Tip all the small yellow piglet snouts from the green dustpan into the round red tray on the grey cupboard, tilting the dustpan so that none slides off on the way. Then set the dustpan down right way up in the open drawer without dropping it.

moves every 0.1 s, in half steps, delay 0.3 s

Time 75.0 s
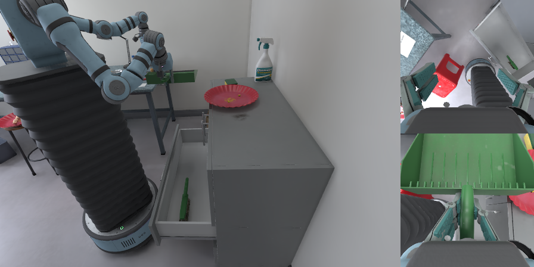C536 R458582477502585553600501495020e425561404 L413578582500600500567500425120e368527542

R499554498e495548496 L500556500e500548500
R500546500e499546498 L500548500e500546500
R497544500e500546500 L499546498e500548500
R497542500e502546499 L499544498e500548500
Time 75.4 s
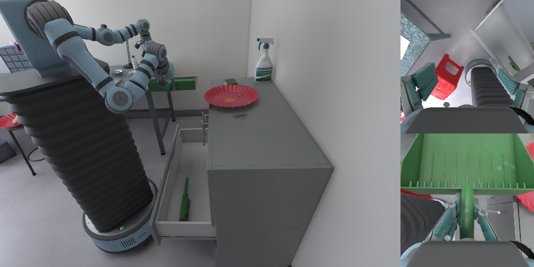C536 R458592477502585553600501495020e425571404 L413589582500600500567500425120e368536542

R499546498e499546498 L498546501e500548500
R500544500e500544497 L498544501e500546500
R500542500e502544499 L500544500e500546500
R500540500e502544499 L500542500e500546500
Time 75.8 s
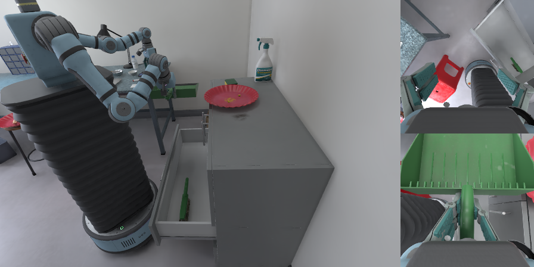C536 R457602477502585553600501495020e425581404 L413599582500600500567500425120e368546542

R500544500e500544497 L500544500e500546500
R500546500e499544498 L499546498e500546500
R499544498e499544498 L499546498e500546500
R499540498e500542497 L500542500e500544500
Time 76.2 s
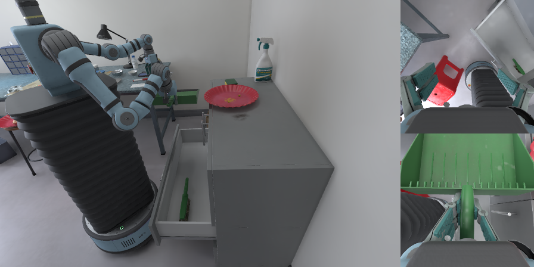C536 R458611477502585553600501495020e425590404 L413608582500600500567500425120e368556542

R497540500e500542497 L500542500e500542500
R498542501e499544498 L498544501e500544500
R500544500e499544498 L497546500e500546500
R500542500e500542497 L500544500e500544500
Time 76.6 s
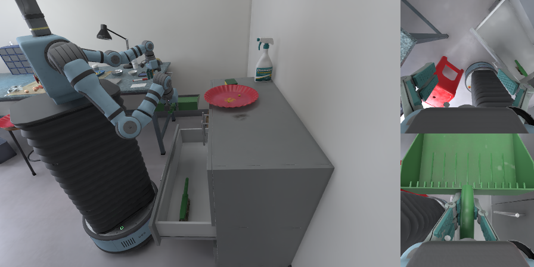C536 R458621477502585553600501495020e425599404 L413617582500600500567500425120e368565542

R499542498e500542497 L499542498e500544500
R499540498e502542499 L500540500e500542500
R500542500e500542497 L500542500e500544500
R500544500e499544498 L500546500e500546500
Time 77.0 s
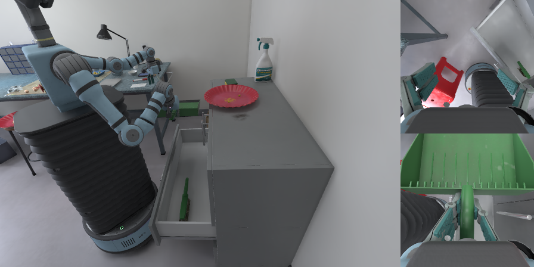C536 R458630477502585553600501495020e425608404 L413627582500600500567500425120e368574542

R498542501e499544498 L499544498e500546500
R498542501e499542498 L499544498e500544500
R500540500e500540497 L500542500e500542500
R499542498e500542497 L500544500e500544500
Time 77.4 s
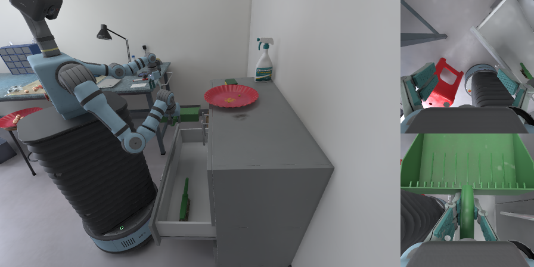C536 R458639477502585553600501495020e425618404 L413636582500600500567500425120e368583542

R499542498e500544497 L500542500e500544500
R500542500e502544499 L497544500e500546500
R500542500e500542497 L498544501e500544500
R500542500e500542497 L500544500e500544500
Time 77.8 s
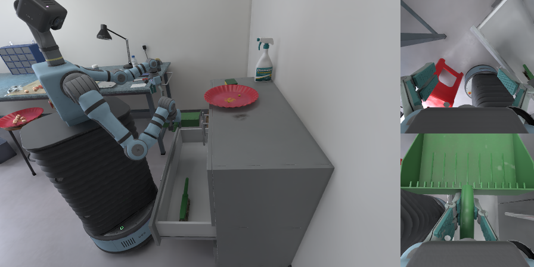C536 R458648477502585553600501495020e425626404 L413645582500600500567500425120e368592542

R500542500e500544497 L500542500e500544500
R500542500e500544497 L499544498e500546500
R499546498e499546498 L499546498e500546500
R497542500e500544497 L500544500e500544500
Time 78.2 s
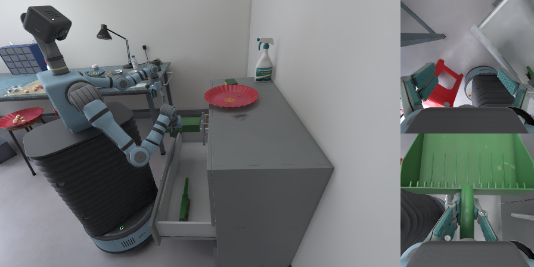C536 R458657477502585553600501495020e425636404 L413654582500600500567500425120e368601542

R498542501e500544497 L500544500e500544500
R500540500e502544499 L500544500e500546500
R500538500e504544499 L500538500e500546500
R500530500e506540498 L500530500e500542500
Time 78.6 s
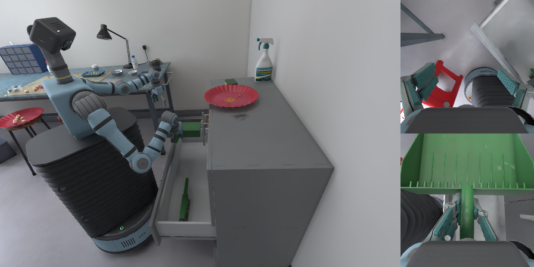C536 R458666477502585553600501495020e425645404 L413663582500600500567500425120e368611542

R500522500e504528499 L498524501e500530500
R500514500e500518497 L497518500e500518500
R499510498 L499510498
hold
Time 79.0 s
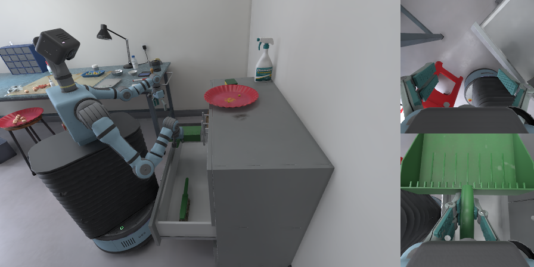C536 R458674477502585553600501495020e426654404 L413671582500600500567500425120e368620542

hold
hold
hold
R498506501e501508502 L498508501e500508500
